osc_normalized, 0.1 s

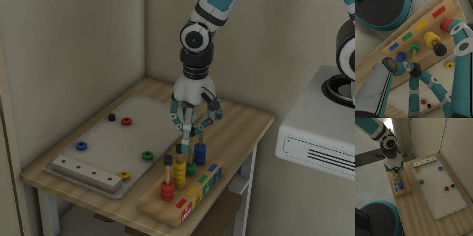R 410 84 186, 0 0 -100, 100 -5 0, 15, tips 0 -15 146, 88 -29 145, 10 14 146, -8 11 145, -88 -29 145. Base. Camera -53 1099 915, 38 -76 -53, -89 -46 3

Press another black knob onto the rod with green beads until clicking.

[-0.001, 0.001, -0.020, 0.000, 0.000, 0.000, 1.00, 0.000, -0.010, 0.007, 0.000, 0.000, 0.000, 0.010, 0.010, 0.011, -0.004, 0.010, 0.005, 0.000, 0.000, 0.000, 0.000, 0.000, 0.000]
